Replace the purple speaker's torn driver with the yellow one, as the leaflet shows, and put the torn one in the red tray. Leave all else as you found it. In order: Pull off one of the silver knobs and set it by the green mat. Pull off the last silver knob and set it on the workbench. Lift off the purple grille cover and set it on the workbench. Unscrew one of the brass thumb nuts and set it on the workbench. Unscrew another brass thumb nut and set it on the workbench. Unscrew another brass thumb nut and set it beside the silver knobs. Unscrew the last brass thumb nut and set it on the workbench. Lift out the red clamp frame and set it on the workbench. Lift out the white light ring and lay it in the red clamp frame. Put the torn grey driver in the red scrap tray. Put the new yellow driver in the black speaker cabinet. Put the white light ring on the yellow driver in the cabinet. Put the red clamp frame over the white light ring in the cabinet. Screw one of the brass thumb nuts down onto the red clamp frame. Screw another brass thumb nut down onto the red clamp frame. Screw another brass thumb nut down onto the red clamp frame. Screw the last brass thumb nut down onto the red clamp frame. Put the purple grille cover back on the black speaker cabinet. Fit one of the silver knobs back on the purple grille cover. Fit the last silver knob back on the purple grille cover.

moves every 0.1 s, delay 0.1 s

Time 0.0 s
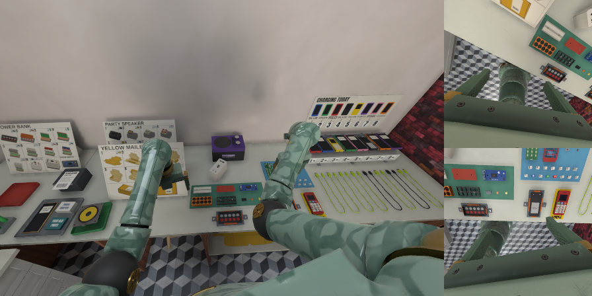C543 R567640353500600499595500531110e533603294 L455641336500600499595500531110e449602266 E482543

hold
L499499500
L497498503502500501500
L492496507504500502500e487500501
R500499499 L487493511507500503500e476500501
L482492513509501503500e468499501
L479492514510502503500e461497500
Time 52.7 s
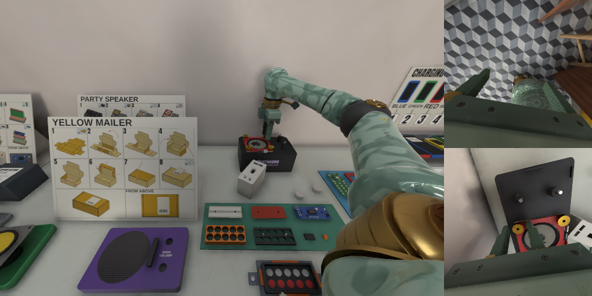C534 R549589401500600500504500400034e584542338 L397662220500600500559500581110e395577155 E456534

hold
R500500499500496500466
R500500499500489500500
R500499500500471500500
R500499500500454500500
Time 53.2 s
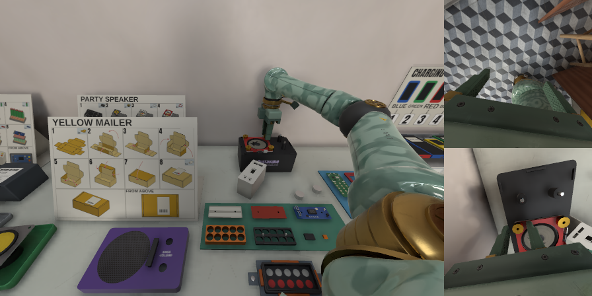C534 R549589401500600500515500401034e584542338 L397662220500600500559500581110e395577155 E456534

R500500499500444500500e501498499
R501500500501442500500
R501500500501442500500
R500500500500442500500
R500500500500442500500
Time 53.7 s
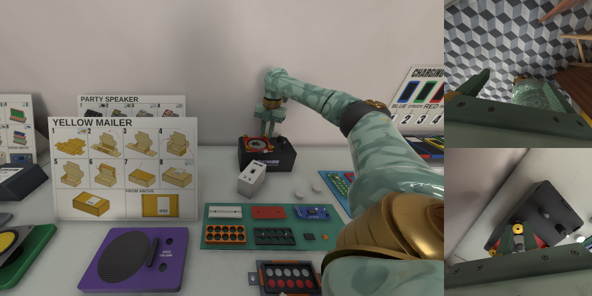C534 R549589401500600500592500461020e584543338 L397662220500600500559500581110e395577155 E456534

R500500500500442500500
R500500500500442500500
R500500500501442500500
R500500500501442500500
R500500500501442500500
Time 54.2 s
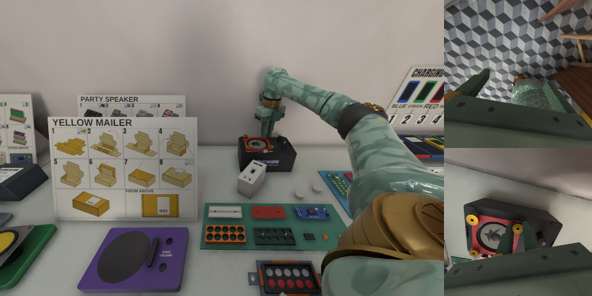C534 R549589401500600500579500561020e584544338 L397662220500600500559500581110e395577155 E456534

R500500500500442500500
R500500500500442499500
R500500500501442500500
R500500500501442500500e501499500
R500500500501442500500
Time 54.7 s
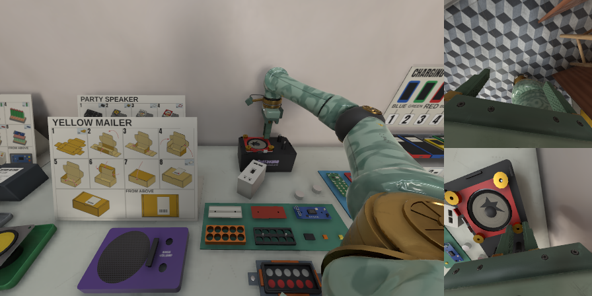C534 R549589401500600500485501599020e583545339 L397662220500600500559500581110e395577155 E456534

R500500500501446500500
R500500500501465500500
hold
hold
R500500499500500500500
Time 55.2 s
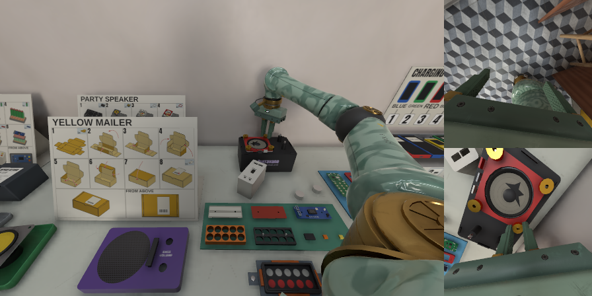C534 R549589401501600500430501572020e583546338 L397662220500600500559500581110e395577155 E456534

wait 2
R500499500500504500510
R501499500500511500509
R501499500500530500500
R501500500500548500500
R500499500500556500500
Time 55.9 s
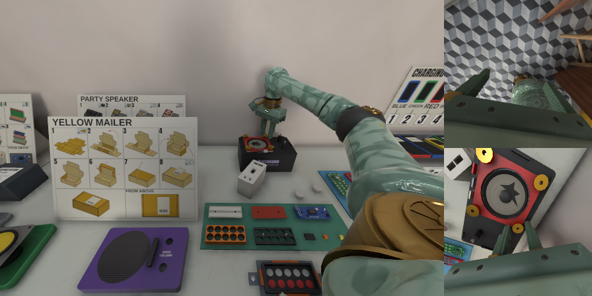C534 R549589401501600500455501589029e583545338 L397662220500600500559500581110e395577155 E456534

R500499500500558500500
R500500499500559501500
R500500499500559501500
R500499499500559500500
R500499500499559500500
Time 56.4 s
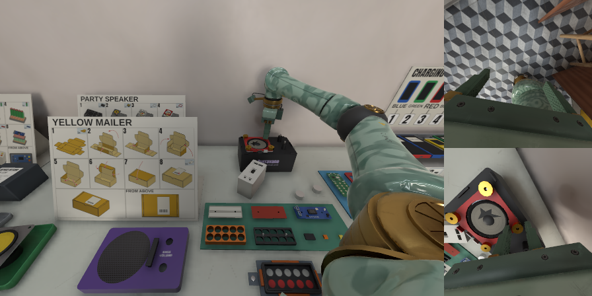C534 R549589401500600500564500577029e584545338 L397662220500600500559500581110e395577155 E456534

R500500500499559500500
R500500500500559500500e501494499
R500499499500559500500
R501499499500559501500
R501500500500558501500
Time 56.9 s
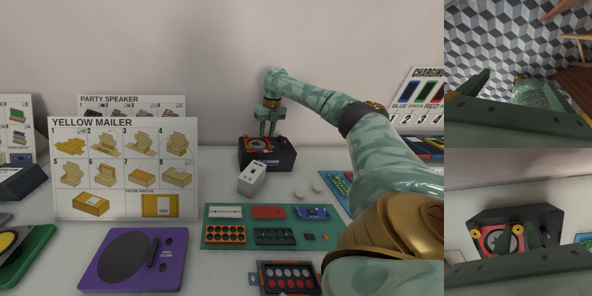C534 R549589401501600500600499490029e584543338 L397662220500600500559500581110e395577155 E456534

R501500500500558500500
R500499499500559500500
R499499499500558500500
R500499500500558501500
R500500500500555501500
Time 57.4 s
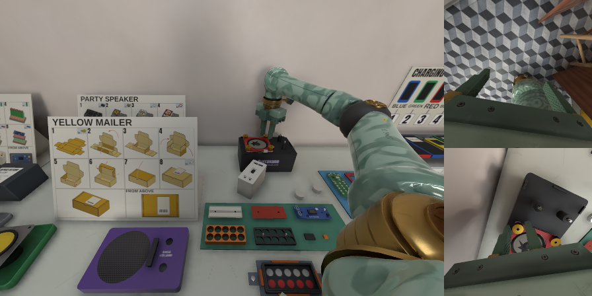C534 R549589401501600500540500408029e584542338 L397662220500600500559500581110e395577155 E456534

R501500499500535500500
R500499499500513500488
R500499500500498500500
R500500500500489500500
R500499500500470500494
